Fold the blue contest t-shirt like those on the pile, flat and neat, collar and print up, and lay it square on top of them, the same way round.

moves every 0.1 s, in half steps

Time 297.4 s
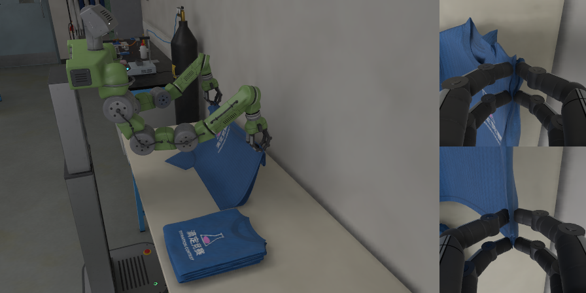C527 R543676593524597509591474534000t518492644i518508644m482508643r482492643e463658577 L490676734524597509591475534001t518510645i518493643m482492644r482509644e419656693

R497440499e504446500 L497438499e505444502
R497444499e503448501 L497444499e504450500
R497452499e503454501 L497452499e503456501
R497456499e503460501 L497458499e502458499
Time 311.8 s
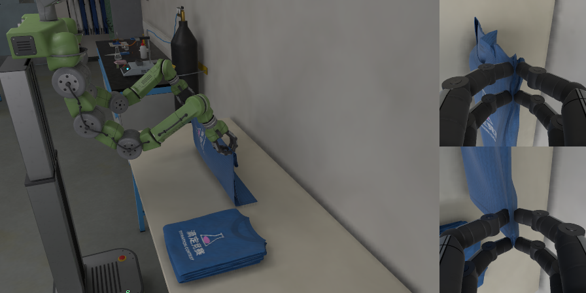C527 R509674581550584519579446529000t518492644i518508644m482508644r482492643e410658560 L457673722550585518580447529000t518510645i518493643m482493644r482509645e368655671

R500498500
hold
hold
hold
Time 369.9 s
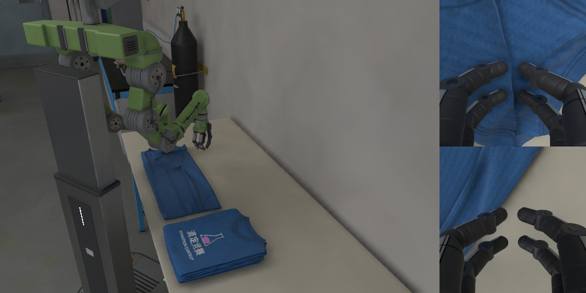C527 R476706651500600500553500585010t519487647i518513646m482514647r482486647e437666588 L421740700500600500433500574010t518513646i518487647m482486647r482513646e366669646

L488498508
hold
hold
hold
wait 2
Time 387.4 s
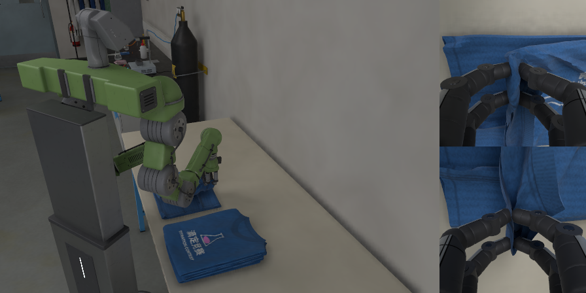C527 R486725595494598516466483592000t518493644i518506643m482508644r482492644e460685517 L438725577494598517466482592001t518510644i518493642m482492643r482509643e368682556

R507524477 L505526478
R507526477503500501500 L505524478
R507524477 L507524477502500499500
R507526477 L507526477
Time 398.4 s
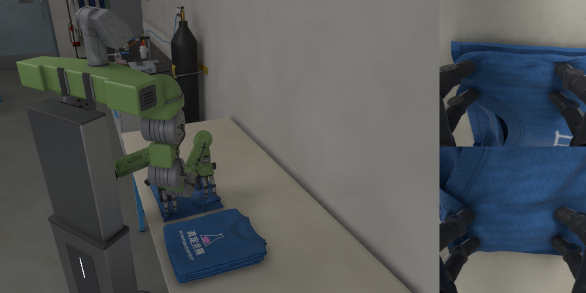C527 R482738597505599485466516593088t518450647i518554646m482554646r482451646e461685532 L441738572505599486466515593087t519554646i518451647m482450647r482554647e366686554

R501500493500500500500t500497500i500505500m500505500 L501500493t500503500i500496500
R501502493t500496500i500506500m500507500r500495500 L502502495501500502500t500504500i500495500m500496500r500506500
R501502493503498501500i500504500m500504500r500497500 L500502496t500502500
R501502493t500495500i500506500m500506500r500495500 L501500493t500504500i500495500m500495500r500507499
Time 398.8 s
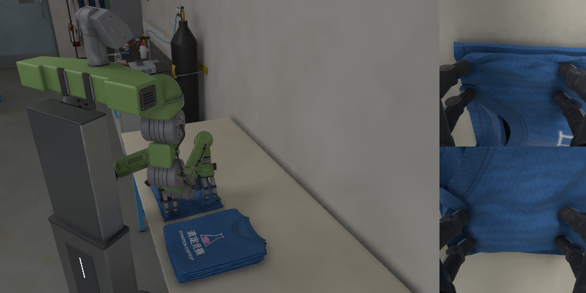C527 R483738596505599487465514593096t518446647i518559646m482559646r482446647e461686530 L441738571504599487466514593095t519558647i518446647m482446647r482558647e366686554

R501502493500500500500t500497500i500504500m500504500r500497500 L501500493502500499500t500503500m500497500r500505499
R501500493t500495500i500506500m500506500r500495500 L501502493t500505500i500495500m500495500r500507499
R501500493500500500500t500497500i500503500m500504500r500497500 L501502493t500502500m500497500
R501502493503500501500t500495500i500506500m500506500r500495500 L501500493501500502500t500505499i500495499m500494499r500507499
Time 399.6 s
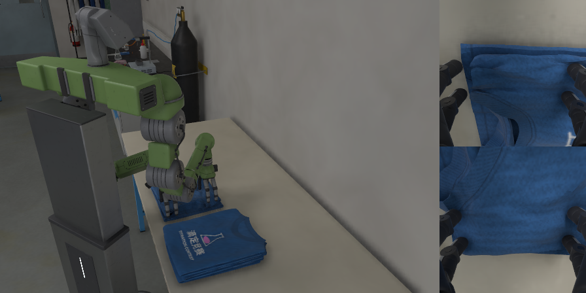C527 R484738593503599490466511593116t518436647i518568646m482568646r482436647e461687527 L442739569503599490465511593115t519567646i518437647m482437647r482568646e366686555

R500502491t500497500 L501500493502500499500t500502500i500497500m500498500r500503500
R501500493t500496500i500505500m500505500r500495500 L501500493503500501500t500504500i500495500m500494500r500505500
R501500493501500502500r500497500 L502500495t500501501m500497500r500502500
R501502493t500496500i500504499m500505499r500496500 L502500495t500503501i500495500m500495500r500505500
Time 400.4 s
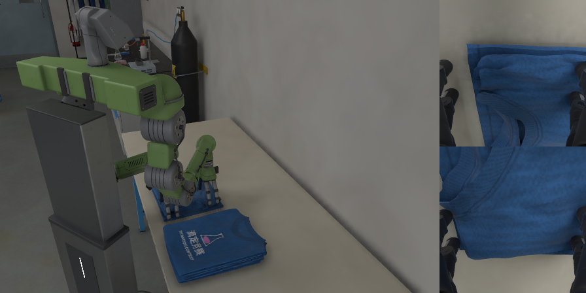C527 R485739591503600492466508594126t518426647i518578645m482578645r482426647e460688523 L443739567502600493465508593126t519576646i518426646m482426646r482578646e367686555

Ri500500501m500499501 Lt500499501r500499500
Ri500498501m500498501 Lr500498500
Rm500497501 Lt500499500r500497500
Rt500501500i500497500m500496501 Lt500498500i500501500m500501500r500497500
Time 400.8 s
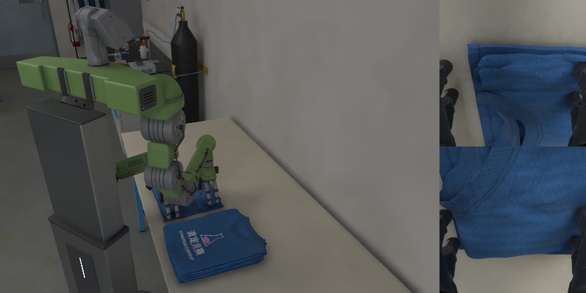C527 R485739591503600492465508594126t518426647i518577646m482577646r482426647e460688523 L443739567502600493465508593126t518575647i518426646m482426646r482577646e367686555

R499494498500500500500t500503501i500493502m500493502r500504502 L499494498502500499500t500496501i500505502m500505502r500493503
R498484496503500501500t500507503i500487504m500487504r500511504 L499482498t500492503i500512504m500512504r500486505
R498478496t500501501i500497501m500497501r500502501 L499476498503500501500t500485504i500523505m500523505r500475506
R498476496503500501500t500507502i500488503m500488503r500511503 L499474498t500478504i500532504m500532504r500466505
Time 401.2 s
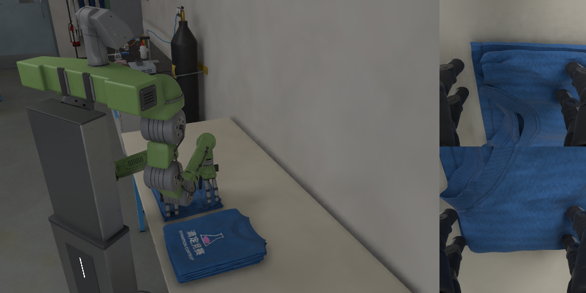C527 R485735591502600494465506594122t518430648i518568649m482569649r482432649e460688522 L443735567502600494465506594104t518563650i518442651m482442651r482558651e367686555

R500472496503500501500t500498498i500503498m500502498r500496498 L501470497503500501500t500470502i500545499m500545499r500455499
R503466492503500501500t500500498i500501498m500501498r500498498 L501464497503500501500t500473499i500539495m500539495r500460495
R506462489503500501500t500500498i500503497m500503497r500496497 L501462497503500501500t500516495i500475495m500475495r500525494
R506460489503500501500t500504499i500499498m500499498r500501498 L503462497503500501500t500514496i500486496m500486496r500514496
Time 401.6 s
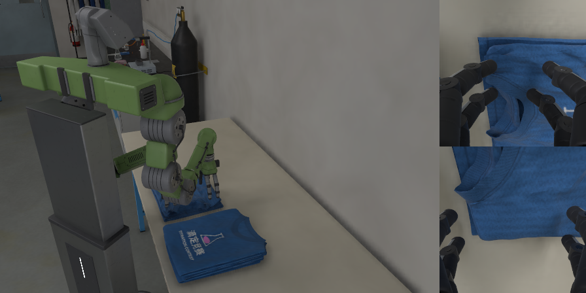C527 R486728589501600497465504594119t518432647i518567647m482567647r482432647e460686521 L443727566502600496465504594070t518549650i518463651m482463651r482537650e368683555

R506460489503500501500t500505500i500497499m500497499r500507499 L503462497t500504496i500481497m500481497r500519497
R506460489t500505500i500495500m500495500r500504500 L504462498503500503500t500498498i500488497m500488497r500512497
R506462489503500501500i500495500m500495500r500504500 L504462498t500505499i500484499m500484499r500516499
R506462489t500503500i500495500m500495500r500504500 L504462498503500501500t500507500i500493500m500493500r500507500
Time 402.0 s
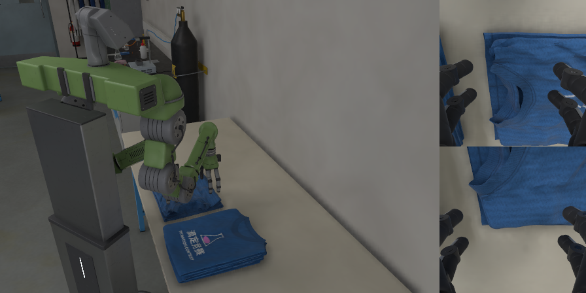C527 R487720587501600499465501594109t518438647i518563647m482563647r482437647e461682520 L444720566501600498465502594088t518552647i518448647m482448647r482552647e371679556

R506460489t500507500i500495500m500495500r500509500 L501460497503500501500t500501499i500499499m500499499r500501499
R506460489503500501500t500507500i500495500m500495500r500504500 L501460497t500499500i500500499m500500499r500500499
R504472489t500501500i500495500m500494500r500504500 L501472497i500499500m500499500r500501500
Rt500500499i500496500m500496500r500503500e501496497 L501488497e500474500
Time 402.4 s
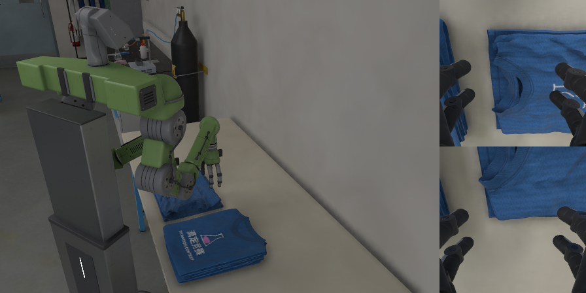C527 R488712585500600500465500594097t518443647i518556647m482556646r482444647e461678519 L445712566500600499465501594092t518554647i518446647m482446647r482554647e372675556

R499498498t500501500
Rt500503500 L499500498502500499500
Rt500505501i500490501m500490501r500509501
R497498499t500499500i500499500m500499500r500499500
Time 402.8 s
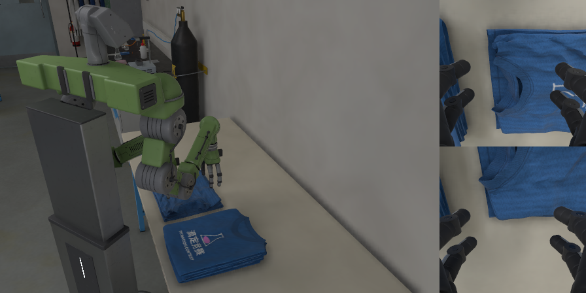C527 R488712585500600500465500594088t518447647i518551647m482551647r482449647e461678519 L445712566500600500465500594093t518554647i518446647m482446647r482554647e372672556

Rt500501500i500497500m500497500r500503500 B500501498
Rt500499499i500504499m500504499r500496499 B500505492
Ri500503500m500503500 B500510485
Ri500503500 L496498502 B499515477
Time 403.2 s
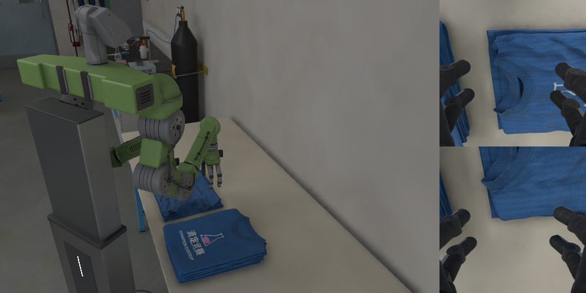C527 R489712584500600500468500595091t518446646i518553647m482553647r482447647e459678519 L445712566500600500468500595093t518554647i518446647m482446647r482554647e371672558

B499520469
B500525462
L496500500500500500500 B500530456
B500533449
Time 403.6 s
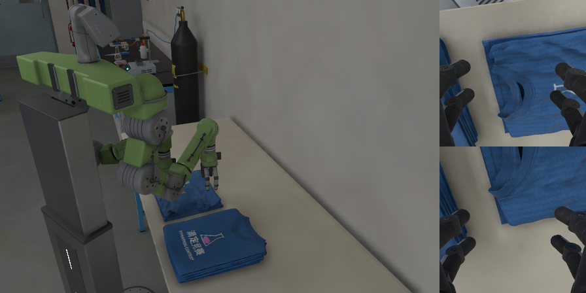C527 R486712579500600500480500598092t518446646i518554647m482554647r482446647e450678518 L440712567500600500480500598093t518554647i518446647m482446647r482554647e367672567

B500537443
B500540438
B500543433
B501546429
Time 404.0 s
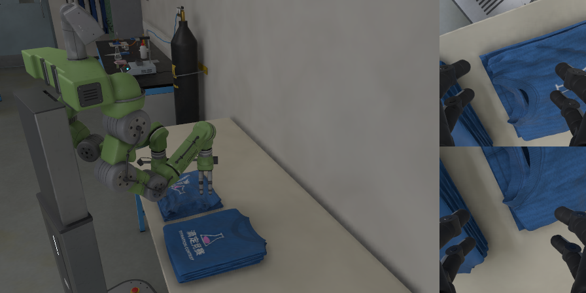C527 R483712571500600500500500600092t518446646i518554647m482554647r482446647e436678518 L435712568500600500500500600093t518554647i518446647m482446647r482554647e364672582

B501549426
B501551422
B501552420
B502553418
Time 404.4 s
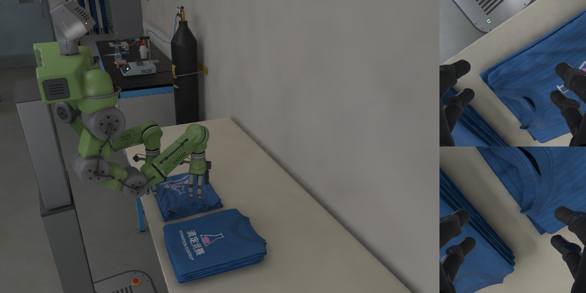C527 R477712565500600500521500598092t518446646i518554647m482554647r482446647e418678523 L430712572500600500520500598093t518554647i518446647m482446647r482554647e363672602

B502553418
B501553418
B501553418
B501553419
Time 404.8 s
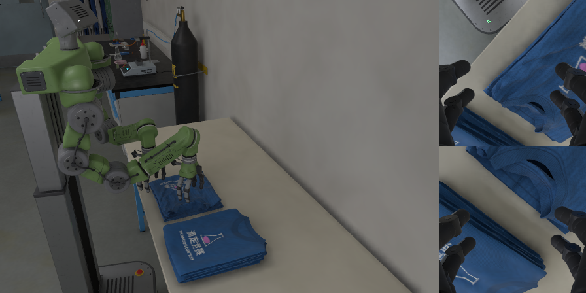C527 R467712557500600500547500588092t518446646i518554647m482554647r482446647e401678533 L424712577500600500547500588093t518554647i518446647m482446647r482554647e367672623

B501551422
B501549425
B501546429
B501544432
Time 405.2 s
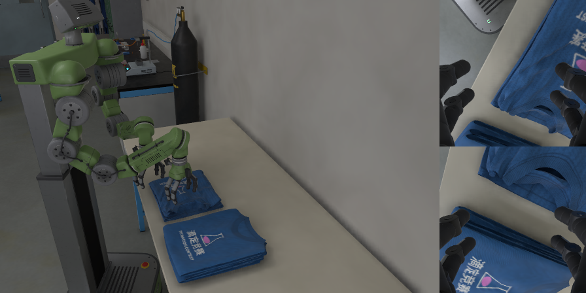C527 R458712554500600500566500575092t518446646i518554647m482554647r482446647e388678545 L421712583500600500566500575093t518554647i518446647m482446647r482554647e376672640

B501541437
B500537442
B500533449
B500530455
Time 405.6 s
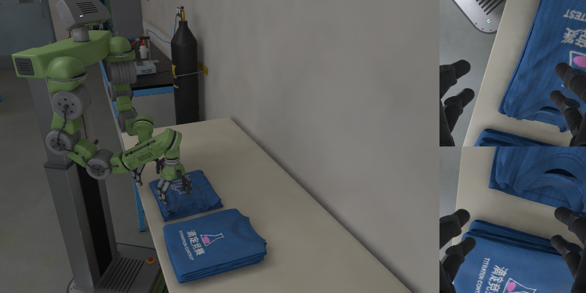C527 R451712553500600500578500563092t518446646i518554647m482554647r482446647e380678556 L420712588500600500578500563093t518554647i518446647m482446647r482554647e386672652

B499526461
B499520468
B500515476
B500511483
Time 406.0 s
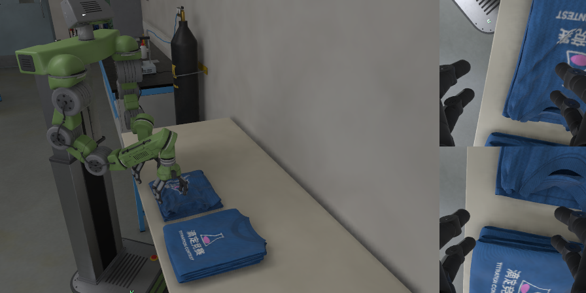C527 R448712553500600500583500556092t518446646i518554647m482554647r482446647e377678563 L419712591500600500583500556093t518554647i518446647m482446647r482554647e392672658

B500506490
hold
hold
hold
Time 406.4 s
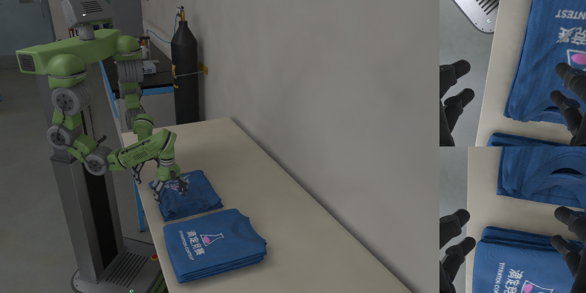C527 R447712552500600500584500555092t518446646i518554647m482554647r482446647e376678564 L419712590500600500584500555093t518554647i518446647m482446647r482554647e393672659

hold
hold
hold
R496500506500490500500t500501500i500499500m500499500r500501500 L518500501500514500500t500498500i500502500m500502500r500498500
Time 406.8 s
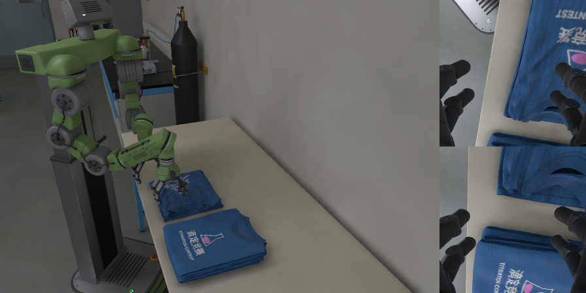C527 R447712552500600500583500555092t518446646i518554647m482554647r482446647e376678564 L419712590500600500585500553092t518554647i518446647m482446647r482554647e393672659

R496500511500478500500t500502500i500498500m500498500r500502500 L537500499500528500500t500494500i500508500m500508500r500492500
R494500511500474500500t500506500i500495500m500494500r500506500 L543500498500534500500t500499500i500501500m500501500r500499500
R494500511500474500500t500503500i500498500m500498500r500502500 L541502499500534500500t500493500i500510500m500510500r500490500
R494500511500476500500t500503500i500495500m500495500r500505500 L543500498499534498500t500501500i500499500m500499500r500501500
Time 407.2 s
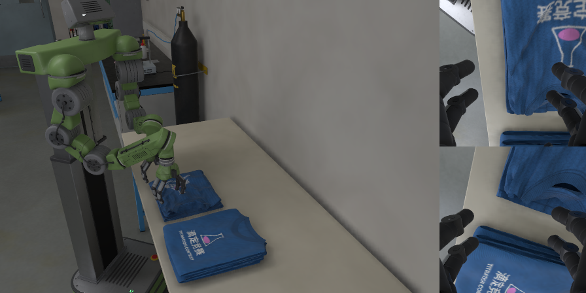C527 R446713555500600500571500570085t518450646i518551647m482550647r482450646e375677565 L429713590499600500595501531080t518549647i518452647m482452647r482548647e395671656

R494500511500476500500t500507500i500488500m500488500r500512500 L543500498499534498500t500499500i500506500m500506500r500494500
R495500513500474500500t500499500i500499500m500499500r500502500 L541500499499532498500i500497500m500497500r500503500
R495500513500474500500t500504501i500493500m500493500r500507500 L541500499499532498500t500499500i500499500m500499500r500501500
R494500511500476500500t500498500i500505500m500505500r500495500 L541500499499534498500
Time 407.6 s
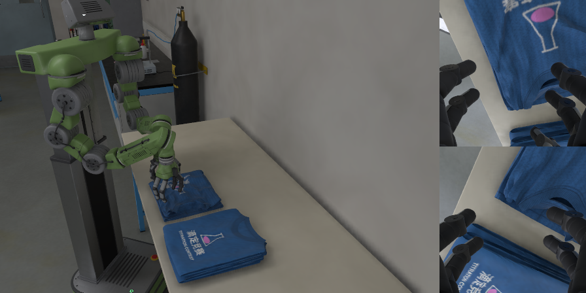C527 R445713557500600500556500583075t518453647i518544647m482544647r482457647e374677565 L439713589500600500600500505082t518549647i518452647m482452647r482548647e398669652

R492500512500476500500t500501500i500502500m500502500r500497500 L543500498500534500500t500498500i500501500m500501500r500499500
R492502512500476500500t500499500 L543500498500532500500t500496500i500505500m500505500r500494500
R494500511500474500500t500501500i500500499m500500499r500499500 L541500499499532498500t500498500i500501500m500501500r500499500
R496500511500474500500m500499500r500501500 L542500501499532498500t500496500i500505500m500505500r500495500
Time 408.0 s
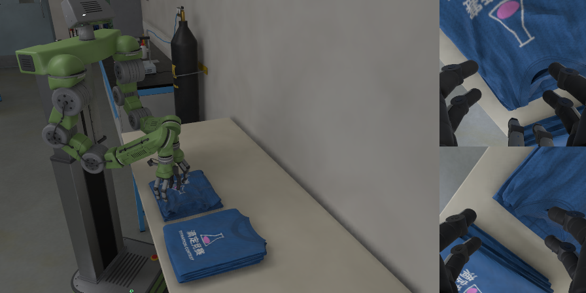C527 R444713559500600500539500592077t518453647i518546646m482546646r482453647e372676566 L449713588499600500598501480076t518546647i518454647m482454647r482545647e402667648

R495500513500476500500t500502500i500498500r500502500 L541500499499534498500t500491499i500512499m500512499r500488499
R495500513500476500500t500504500i500495500m500494500r500506500 L543500498499534498500t500501500i500501500m500501500r500499500
R494500511500476500500t500502500i500498500m500498500r500502500 L543500498499532498500t500501500i500498500m500498500r500502500
R494502511500476500500t500504500i500494500m500494500r500506500 L541500499499532498500i500495500m500495500
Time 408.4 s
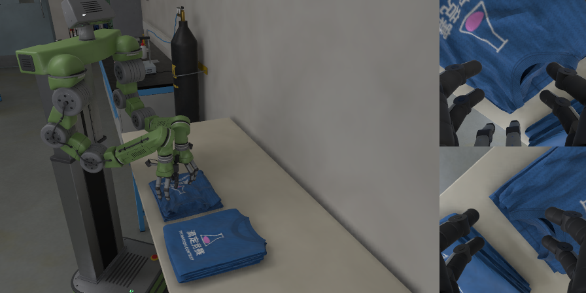C527 R444714562500600500521500598071t518456647i518543646m482543647r482457647e371676566 L458714588499600500590500456071t518544647i518457647m482457647r482542647e407665644

R494500511500474500500t500501500i500499500m500499500r500501500 L541500499499534498500t500499500i500499500m500499500r500501500
R494500511502474499500t500501500m500501500 L541500499500534500500
R494500511502476499500i500499500m500499500r500501500 L544500500500532500500t500498500i500502500m500502500r500498500
R494500511500476500500t500501500i500500501m500500501r500500499 L543500498499532498500t500496500i500506500m500506500r500494500
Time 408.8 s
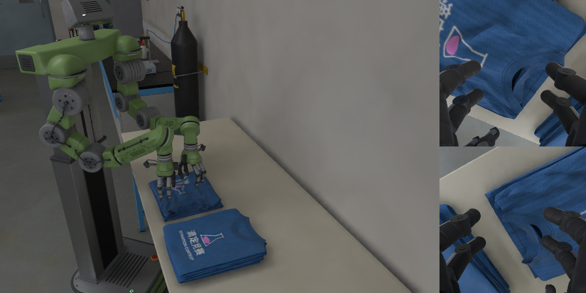C527 R443714564500600500502500600068t518457647i518541646m482542647r482459647e370675567 L468714587499600500576501434069t518543647i518457647m482457647r482542647e413663640

R495500513500476500500t500502500i500499500m500498500r500501500 L543500498499532498500t500498500i500502500m500502500r500498500
R495500513499474498500t500504500i500494500m500495500r500506500 L541500499499532498500t500496499i500505499m500505499r500495499
R494502511499474498500t500502500i500498500m500498500r500502501 L542500501499534498500t500492499i500511498m500511498r500489498
R494502511500476500500t500504500i500495500m500495500r500506500 L541500499499534498500t500498500i500503500m500503500r500497500
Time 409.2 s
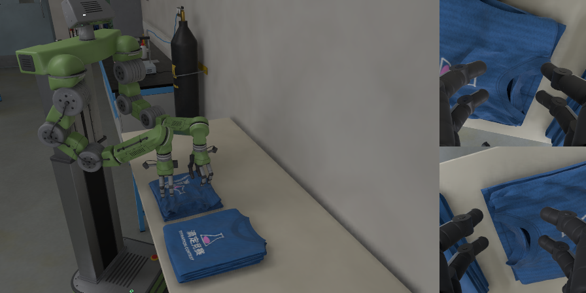C527 R442714567501600500483500599062t518460647i518538647m482539647r482462647e368675567 L478714587499600500556500417054t518536646i518466646m482466646r482534646e419660637

R494500511500476500500t500502500i500501500m500499500r500499500 L541500499499532498500t500500501r500501501
R494500511500476500500i500501500r500499500 L543498498499532498500i500495501m500495501r500505501
R494500511500476500500i500501500m500501500r500498500 L539498500500530500500t500501500
R495500509 L524498500500520500500
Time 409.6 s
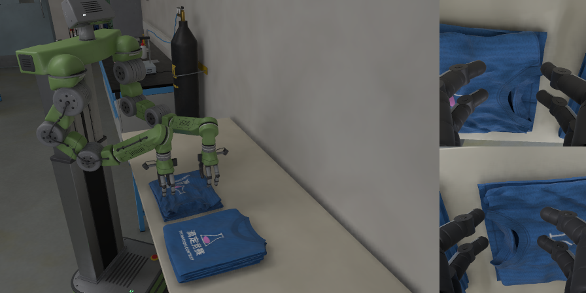C527 R441715569500600500466500594060t518462647i518538647m482537647r482462647e367675567 L487715586499600500536501407059t518538647i518462647m482463647r482537647e426657634

R497500503500496500500
hold
hold
R498498501
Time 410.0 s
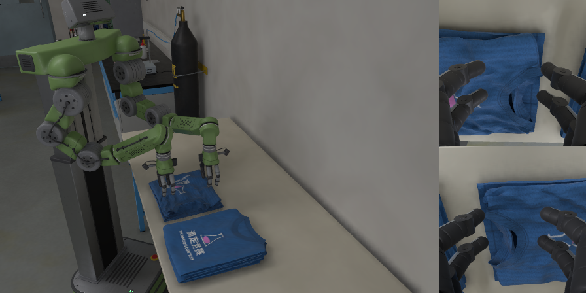C527 R441715569500600500465500594060t518462647i518538647m482538647r482462647e367675567 L487715586499600500534500406060t518538647i518462647m482462647r482538647e427657634

R498502501 L498504501
R499522503 L497524503
R498544505503500501500 L498544505502500499500
R496552506 L496552506
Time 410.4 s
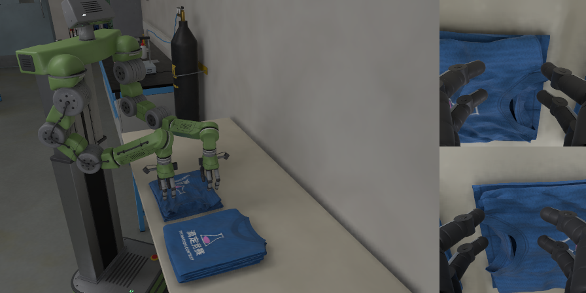C527 R441721570500600501465499594060t518462647i518538647m482538647r482462647e367677567 L487721587500600501534501406060t518538647i518462647m482462647r482538647e426659634

R496554506 L496554506503500501500
R497554508502500499500 L496554506
R494550507 L496548506
R495530504502500499500 L496530506
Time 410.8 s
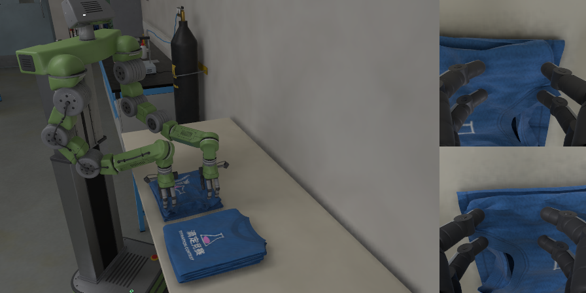C527 R440733571499600502465498594060t518462647i518538647m482538647r482462647e365683567 L487733588499600502534503406060t518538647i518462647m482462647r482538647e426664634

hold
R498498501500500500500
L498498501
hold
R500500500 L498500501
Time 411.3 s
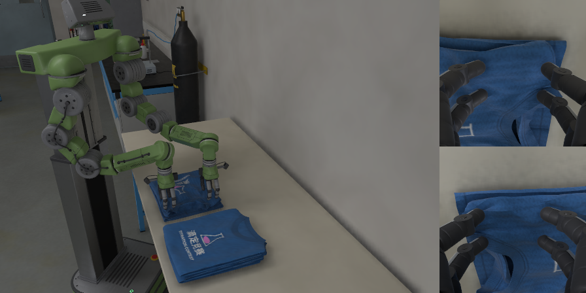C527 R440733571499600503465497594060t518462647i518538647m482538647r482462647e365683567 L487733588499600502535502406060t518538647i518462647m482462647r482538647e426664634

R500508500 L498508501
R498516501 L498516501
R498518501 L498518501
R498518501 L498518501
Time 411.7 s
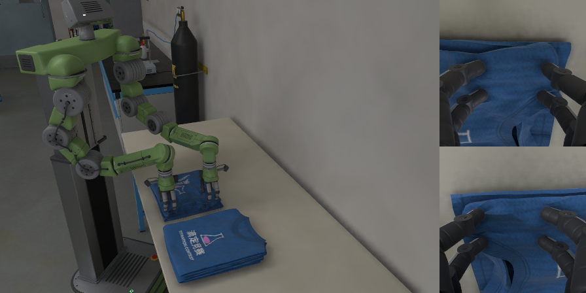C527 R440736571499600503465497594060t518462647i518538647m482538647r482462647e364684567 L486737588499600502534503406060t518538647i518462647m482462647r482538647e426666634

R498518501 L498518501
R498518501 L500516500
R498514501 L498514501
R498512501r500501500 L498510501
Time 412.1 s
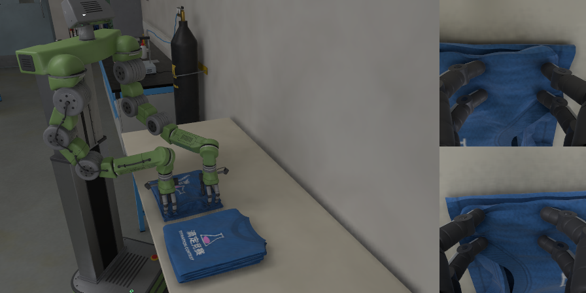C527 R440740571500600502465498594060t518462647i518538647m482538647r482461646e364685567 L487740588499600502535502406060t518538646i518462647m482462647r482538647e427667634

R498512501 L498510501
R496510502 L498510501
R496510502t500499500 L499508503
hold
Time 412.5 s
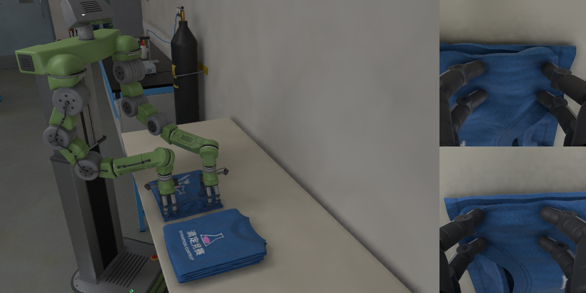C527 R441740571500600502465498594060t518462646i518538647m482538647r482461646e364685567 L487740588499600502534502406060t518538646i518462646m482462646r482538647e427667633

L498508501
Lr500501500
hold
Rr500502501
Rt500501500i500499500m500499500r500501501 Lt500499500i500501500m500501500r500499500
R497508503t500507500i500490499m500490499r500510500 L497508503t500494499i500509499m500509499r500491499
R495508504t500514498i500479496m500479496r500521497 L496508506t500487498i500520497m500520497r500481497
R496508506t500524494i500466490m500466490r500535491 L496506506t500478495i500532492m500532492r500468491
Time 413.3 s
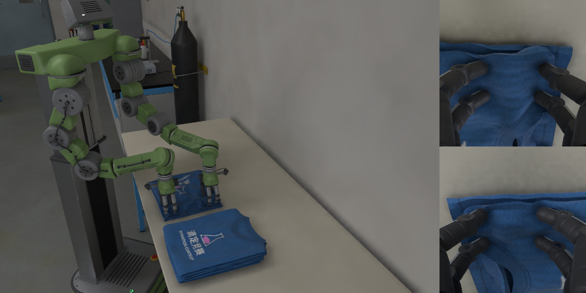C527 R441740571500600502465498594045t518468646i518530646m482530646r482467646e364685567 L486741588499600502534503406049t518532646i518468645m482469645r482530646e427667634

R494508507t500524492i500468488m500467488r500535488 L496506506t500476493i500534489m500532489r500468489
Rt500514496i500483495m500482494r500520494 Lt500484496i500521494m500519494r500481494
R495502504t500504500i500497501m500495500r500506499 L496502506t500492499i500510498m500509498r500492498
R495500504t500496503i500507505m500504503r500497503 Lt500499501i500501501m500501501r500499501
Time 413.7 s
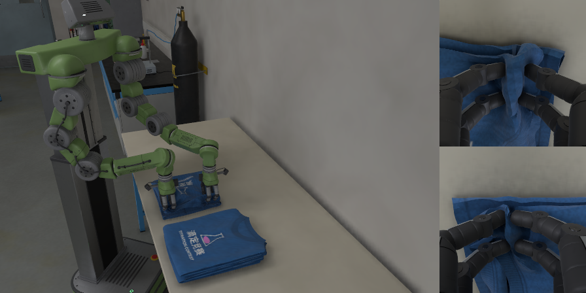C527 R440741572500600502465498594002t518487641i518506639m482509640r482490640e364686567 L486741589499600502534502406015t518518643i518487641m482487641r482513641e426668634

R496500506t500491504i500515506m500512505r500489505 L494504507t500506503i500491504m500491504r500509504
R496502506t500486504i500521506m500519505r500483505 Lt500510502i500486504m500486504r500514504
R496502506t500490504i500514504m500515505r500486505 L496506506t500507503i500488504m500488504
Rt500491503i500509502m500513503r500487504 L495506509t500505502i500490503m500490503r500509503
